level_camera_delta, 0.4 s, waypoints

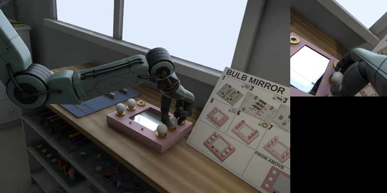R 134 423 720, 1 100 -1, 73 0 68, 40, tips 19 26 149, 31 85 150, 8 85 150, -14 49 80. Base. Camera 498, 4 43 90, 100 -9 0

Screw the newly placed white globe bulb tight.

R500500500500432501501t500500500i500500500m500500500r500500499 B500500500
